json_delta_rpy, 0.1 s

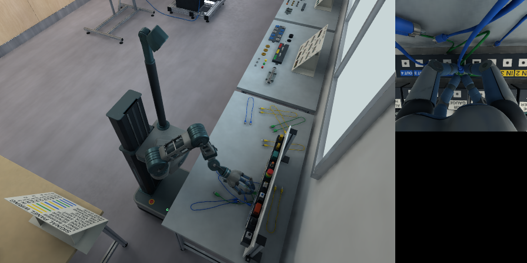R 623 2 86, 94 -4 -33, 26 69 68, 16, tips 0 -21 157, 20 0 157, 0 14 155, -15 0 155. Base. Camera 589 -611 1385, -27 53 -81, 90 44 -1

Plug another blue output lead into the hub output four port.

{"arm": {"position": {"x": -2.0, "y": -0.2, "z": 2.9}, "grip": 0.07}}
